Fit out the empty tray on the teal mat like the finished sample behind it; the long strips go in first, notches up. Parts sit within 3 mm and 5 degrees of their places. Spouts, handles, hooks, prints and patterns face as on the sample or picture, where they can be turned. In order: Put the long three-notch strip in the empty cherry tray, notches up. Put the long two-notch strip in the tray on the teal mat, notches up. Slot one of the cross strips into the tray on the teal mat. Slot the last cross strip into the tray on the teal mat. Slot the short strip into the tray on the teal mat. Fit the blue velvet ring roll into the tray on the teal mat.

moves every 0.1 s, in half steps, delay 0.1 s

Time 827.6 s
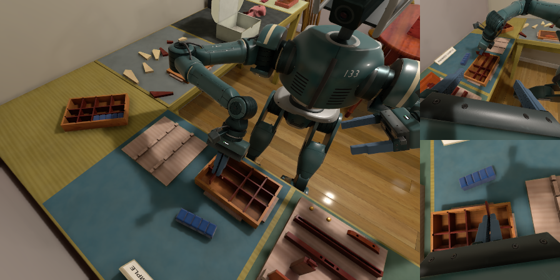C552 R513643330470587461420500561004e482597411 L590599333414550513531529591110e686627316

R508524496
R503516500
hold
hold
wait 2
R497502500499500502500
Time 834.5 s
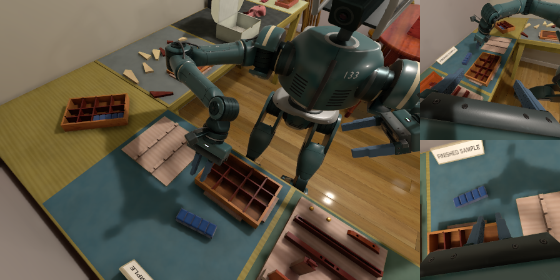C552 R497638325472586458416500554034e478597415 L589599331414550512530529591110e686627315

R503502463503438500500
R501502459503430500500
R501504459501428498500
R503506460501428498500
R504510461502428501500
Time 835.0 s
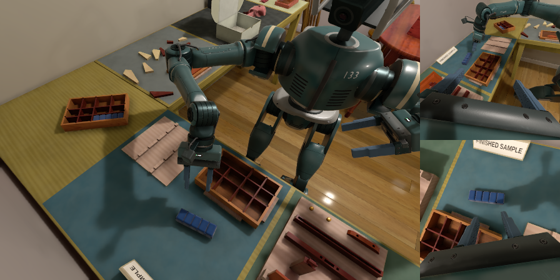C552 R498639314502588452400501498049e479600412 L589599331414550512530529591110e686627315

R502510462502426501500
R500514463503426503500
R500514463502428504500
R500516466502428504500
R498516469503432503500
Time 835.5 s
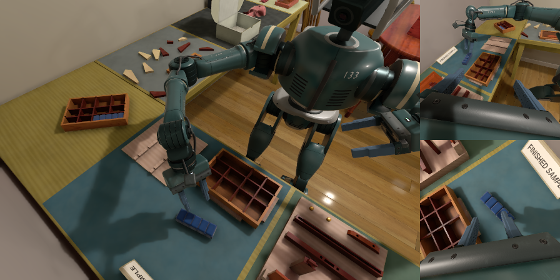C552 R498642304530589465423501436049e486603396 L589599331414550512530529591110e686627315

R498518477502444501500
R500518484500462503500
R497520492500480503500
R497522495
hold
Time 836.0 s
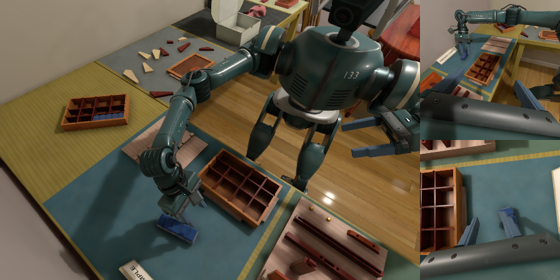C552 R498646300540589479452501412049e495604384 L589599331414550512530529591110e686627315

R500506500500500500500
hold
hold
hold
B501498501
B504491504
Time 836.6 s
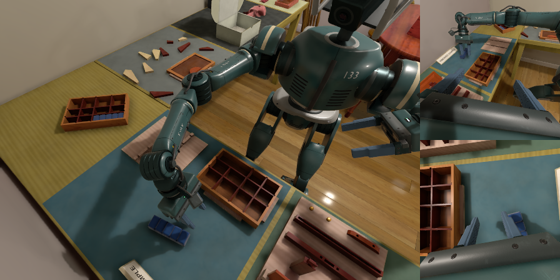C552 R499648299541589479452501412049e495605383 L589599331414550512530529591110e686627315

R497500500 B509483507
B513476510
B515472512
B515471512
B512476510
